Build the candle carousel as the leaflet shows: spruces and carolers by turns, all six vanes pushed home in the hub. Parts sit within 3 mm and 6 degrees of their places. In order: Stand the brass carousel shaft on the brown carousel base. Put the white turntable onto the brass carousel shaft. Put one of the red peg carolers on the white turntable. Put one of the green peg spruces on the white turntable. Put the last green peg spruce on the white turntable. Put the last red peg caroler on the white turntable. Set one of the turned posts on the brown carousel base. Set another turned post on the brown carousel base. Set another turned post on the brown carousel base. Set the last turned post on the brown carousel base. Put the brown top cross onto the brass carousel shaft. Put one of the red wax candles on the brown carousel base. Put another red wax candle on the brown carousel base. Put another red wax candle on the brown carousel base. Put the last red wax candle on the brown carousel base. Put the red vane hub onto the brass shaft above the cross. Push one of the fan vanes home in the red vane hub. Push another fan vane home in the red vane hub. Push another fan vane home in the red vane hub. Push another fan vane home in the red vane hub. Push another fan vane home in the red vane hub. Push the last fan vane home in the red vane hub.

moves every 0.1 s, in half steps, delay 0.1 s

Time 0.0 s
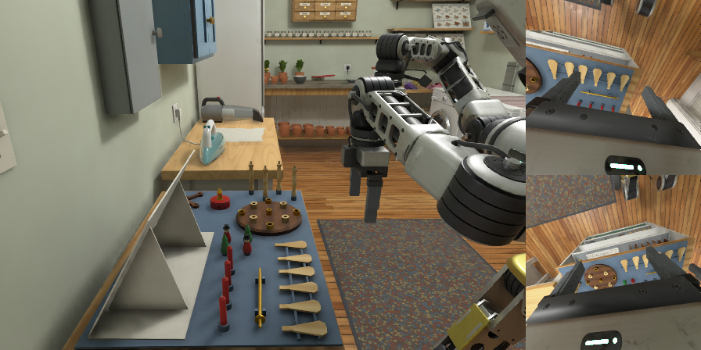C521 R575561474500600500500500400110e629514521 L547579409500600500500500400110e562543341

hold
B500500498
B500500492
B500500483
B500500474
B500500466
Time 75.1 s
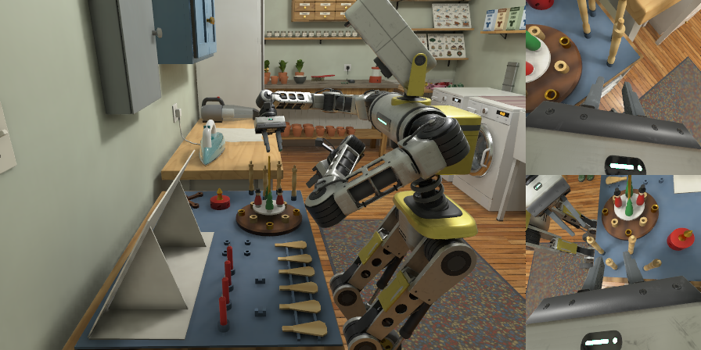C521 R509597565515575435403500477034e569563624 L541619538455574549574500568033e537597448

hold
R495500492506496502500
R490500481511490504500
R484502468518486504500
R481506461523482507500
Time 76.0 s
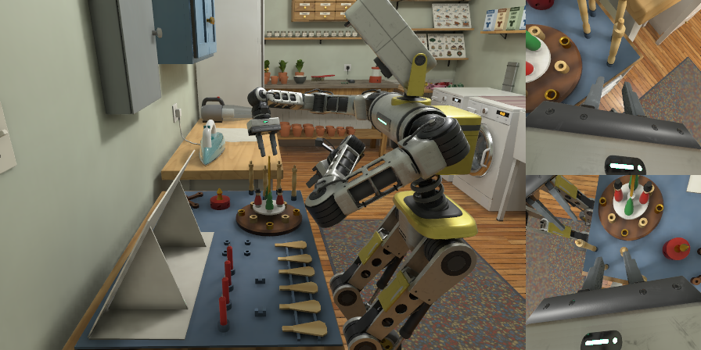C521 R504599554519588456408499460034e555562616 L541619538455574549574500568033e537597448

R488524481518486509500
R492518486511490504500
R496510494506494502500
hold
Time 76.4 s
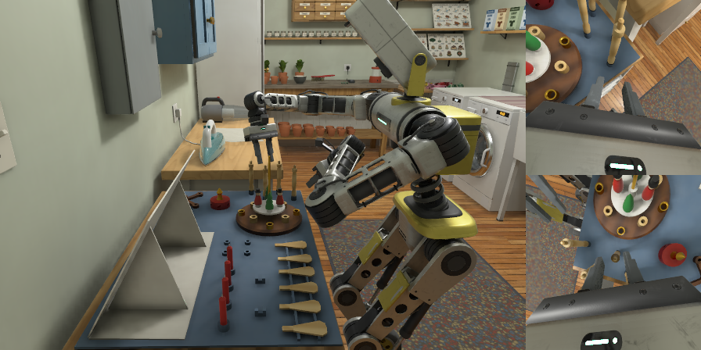C521 R501604549518594470414500449034e548563610 L541619538455574549574500568033e537597448

hold
hold
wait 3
R500522500
R503544499
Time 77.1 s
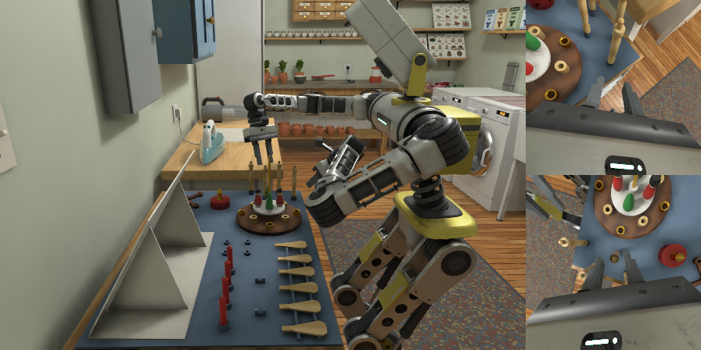C521 R501604549517594471414500449034e548563610 L541619538455574549574500568033e537597448

R502556501
R500554500
R500548500
R500538500
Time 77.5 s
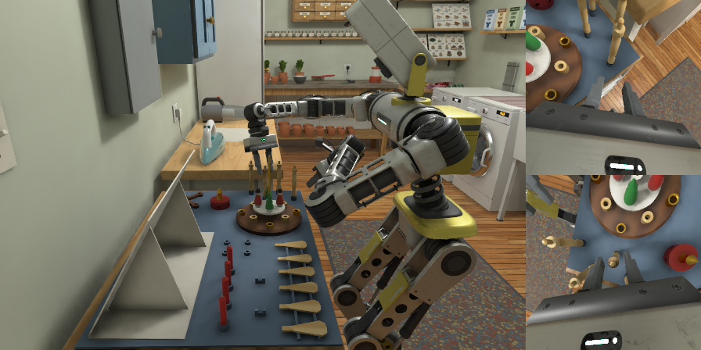C521 R501616549518594471414500449034e549568610 L541619538455574549574500568033e537597448

R500522500
hold
hold
hold
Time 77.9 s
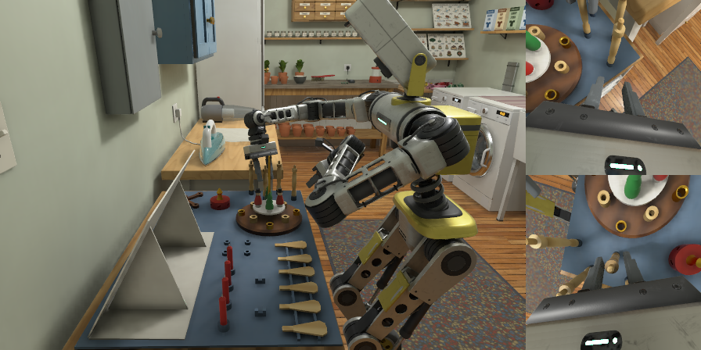C521 R501620549518594471414500449034e549569610 L541619538455574549574500568033e537597448

R500500500500500500465
hold
hold
hold
R500490500
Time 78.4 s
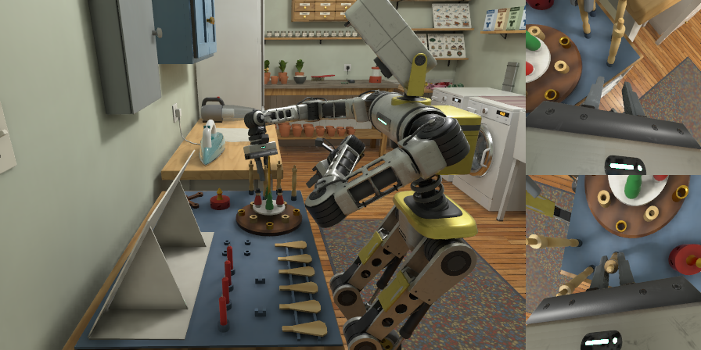C521 R501620549518594471414500449016e549569610 L541619538455574549574500568033e537597448

R500472500
R497456492500498500500
R488450481500494500500
R474454460500490500500
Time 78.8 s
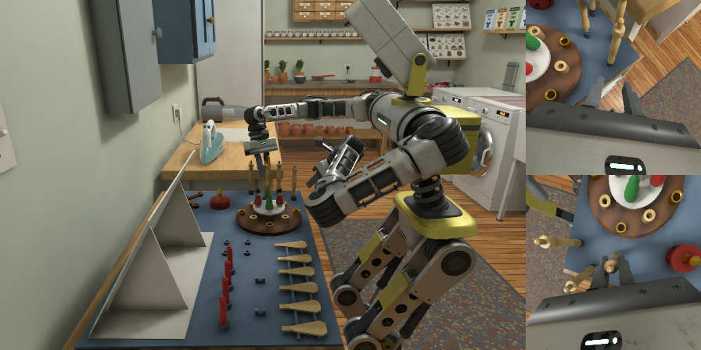C521 R501613548518594471414500448016e547566608 L541619538455574549574500568033e537597448

R459460438500484500500
R450466423500478500500e433478421
R448468418500476500500
R450470417500476500500
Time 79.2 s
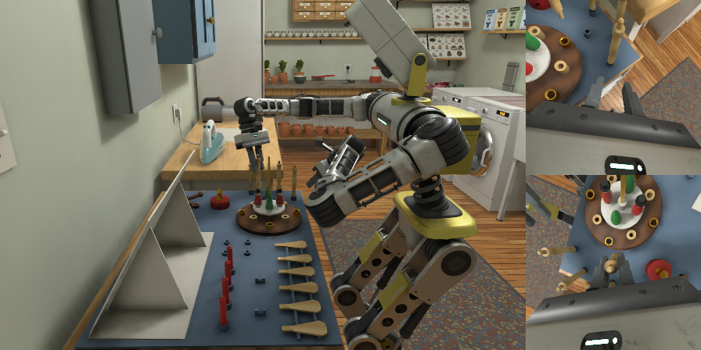C521 R494606537521594473421500439016e537563598 L541619538455574549574500568033e537597448

R456476413499476502500
R468486409499474502500
R489500404500472500500
R509514407500472500500
